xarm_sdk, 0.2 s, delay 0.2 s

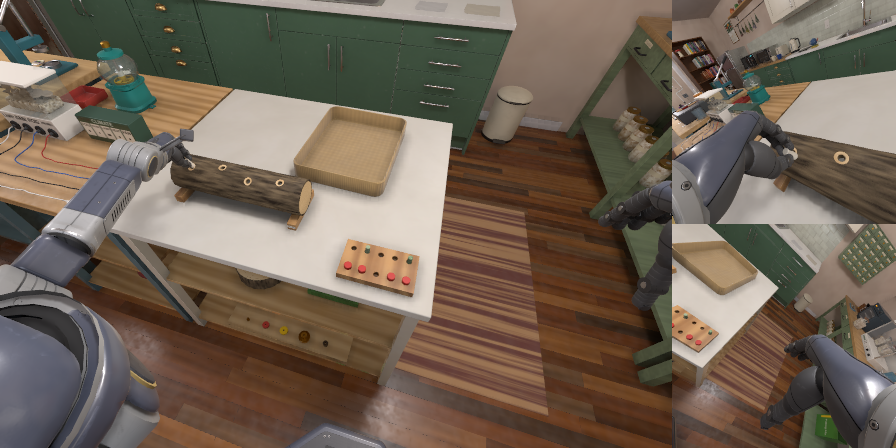R 402 -258 365, 0 0 -100, 100 0 0, 96, tips 15 -12 123, 21 106 124, 4 106 125, -13 107 122, -28 104 102. L 626 584 154, 43 -2 -90, -66 -68 -31, 2, tips 15 -39 124, 24 -57 126, 6 -56 125, -10 -43 56, -22 -42 51. Camera 107 22 669, 62 18 -77, 27 -96 0
right.set_servo_cartesian([402.1, -257.6, 364.7, -179.9, 0.1, 90.0])
right.set_gripper_position(850)
right.move_thumb(14.9, -12.0, 123.1)
right.move_index(21.1, 105.7, 124.2)
right.move_middle(3.9, 106.3, 125.3)
right.move_ring(-12.5, 106.7, 121.6)
right.move_little(-28.1, 104.4, 102.2)
left.set_servo_cartesian([625.6, 584.5, 154.0, -161.2, -17.9, -50.1])
left.set_gripper_position(16)
left.move_thumb(14.7, -39.3, 124.0)
left.move_index(23.7, -56.7, 125.9)
left.move_middle(6.2, -55.7, 124.6)
left.move_ring(-10.3, -43.2, 55.8)
left.move_little(-21.8, -41.6, 51.2)

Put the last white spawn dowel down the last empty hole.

right.set_servo_cartesian([402.1, -257.7, 364.5, -180.0, 0.0, 90.0])
left.set_servo_cartesian([631.9, 607.1, 147.5, -160.6, -18.1, -49.0])
left.set_gripper_position(0)
left.move_thumb(16.7, -53.3, 119.2)
left.move_index(21.3, -46.6, 122.1)
left.move_middle(6.0, -50.3, 122.9)
left.move_ring(-10.7, -42.7, 56.0)
left.move_little(-21.4, -41.6, 51.4)
